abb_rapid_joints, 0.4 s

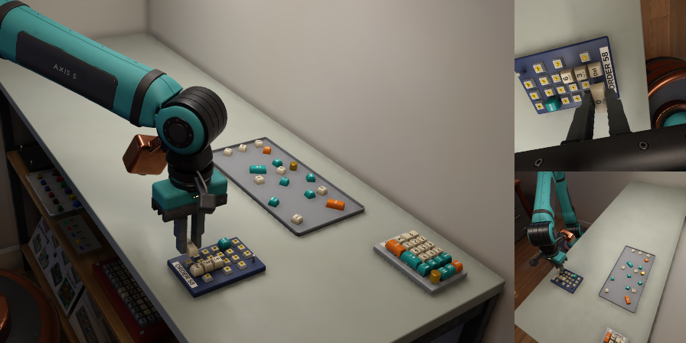R joints 50 1 103 0 76 -145, 452 -460 60, 0 0 -100, -100 -9 0, 16. Camera 138 -1164 658, 45 73 -51, 87 -48 8
MoveAbsJ [49.6,1.2,102.7,0.2,76.0,-145.1], vmax, fine, tool0;
g_MoveTo 16.4;

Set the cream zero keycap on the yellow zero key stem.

MoveAbsJ [49.6,1.4,103.8,0.2,74.7,-145.1], vmax, fine, tool0;
g_MoveTo 0.0;
